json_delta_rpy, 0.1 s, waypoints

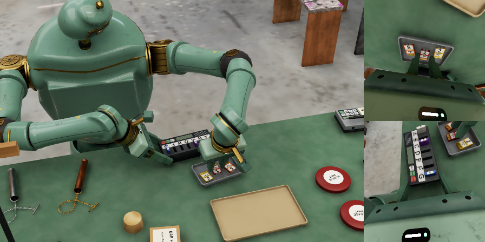R 520 194 882, -12 70 -71, 99 17 0, 70. L 608 327 890, -33 -9 -94, 21 -98 2, 24. Camera 1515 144 1801, -77 8 -63, 14 99 -4

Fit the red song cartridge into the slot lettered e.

{"right": {"position": {"x": -0.6, "y": 0.3, "z": 0.0}, "rotation": {"roll": -0.1, "pitch": -0.3, "yaw": 0.8}, "grip": 0.54}, "left": {"position": {"x": 0.0, "y": 0.0, "z": -10.0}, "rotation": {"roll": 0.0, "pitch": -0.2, "yaw": 0.0}}}
